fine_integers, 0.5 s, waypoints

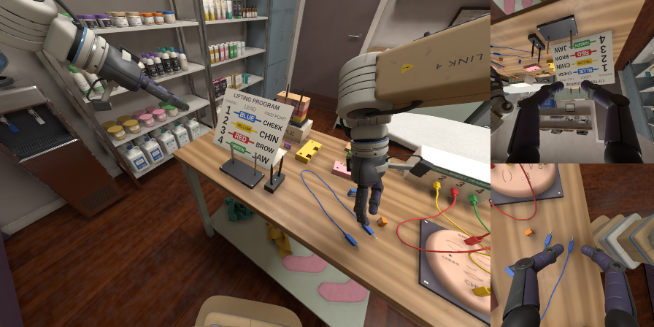R 347 -236 116, -38 -29 -88, -73 67 9, 27, tips 0 -22 146, 0 21 147. L 473 223 292, 53 -49 -70, 68 73 0, 27, tips 0 22 146, 0 -21 147. Base. Camera 113 14 460, 72 10 -69, 14 -99 0
34719,-23631,11623,10927,-24173,1534,2652,0,-2162,14565,0,2150,14653,47273,22342,29225,8628,22069,-3653,2683,0,2220,14628,0,-2123,14651,0,0,0

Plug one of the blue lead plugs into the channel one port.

33835,-23648,1756,7704,-24325,2475,2664,0,-2170,14563,0,2159,14648,47298,22335,29228,8632,22070,-3661,2742,0,2221,14624,0,-2200,14659,-2,1,0
